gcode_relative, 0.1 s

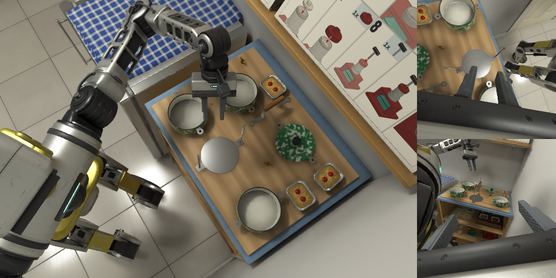R 180 -270 313, 41 90 -14, 87 -33 37, 110. L 332 342 257, 19 -46 -87, -92 -40 1, 34. Base. Camera 451 24 1055, -12 29 -95, 92 38 0

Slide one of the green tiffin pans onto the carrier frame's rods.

T2 G91 G1 X-9.3 Y13.4 Z-17.6 A1.7 B0.7 C0.4 S34.0
